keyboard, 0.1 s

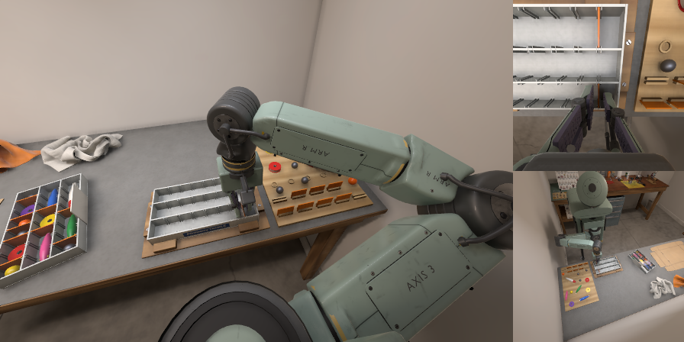R -34 403 271, 0 100 -1, 97 0 24, 16. Base. Head -14 46. Camera 1261, 0 72 69, 100 0 0

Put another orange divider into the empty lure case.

> d1 r6
